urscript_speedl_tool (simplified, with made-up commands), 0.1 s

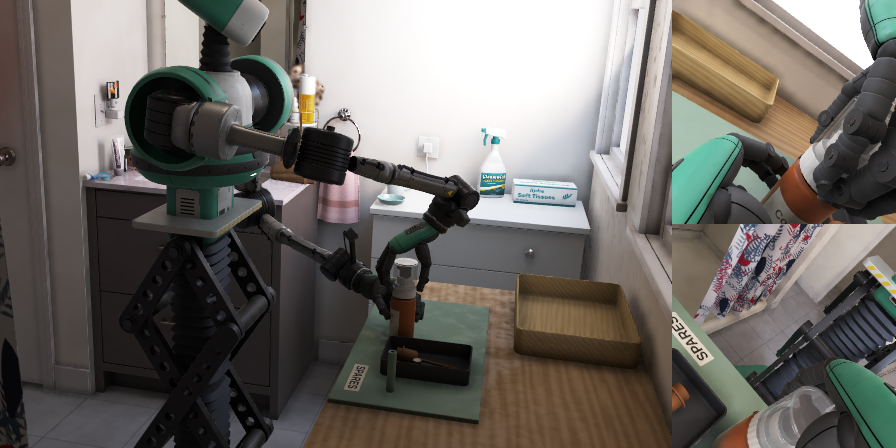R 163 548 1504, 0 100 0, -100 0 -6, 47, tips 15 15 124, 21 78 126, 4 77 126, -12 78 122, -28 81 110. L 162 615 1510, 17 32 -93, -98 1 -18, 45, tips 16 -17 124, 24 -77 126, 6 -77 126, -10 -43 56, -22 -42 51. Base. Camera 1529, 1 27 96, 100 -4 0

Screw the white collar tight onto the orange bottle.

right: speedl(in_tool([0.000, 0.000, 0.000, 0.00, -0.01, 0.06]), a=5)
right: rq_move(146)
right: set_thumb([0.000, -0.044, 0.000])
right: set_index([0.000, -0.020, 0.000])
right: set_middle([0.000, -0.015, 0.000])
right: set_ring([0.000, -0.010, 0.000])
right: set_little([0.001, -0.020, 0.008])
left: speedl(in_tool([0.000, 0.000, 0.000, 0.00, 0.00, 0.00]), a=5)
left: rq_move(177)
left: set_thumb([0.000, 0.000, 0.000])
left: set_index([0.000, 0.000, 0.000])
left: set_middle([0.000, 0.000, 0.000])
left: set_ring([0.000, 0.000, 0.000])
left: set_little([0.000, 0.000, 0.000])
set_base([0.000, 0.000, 0.00])
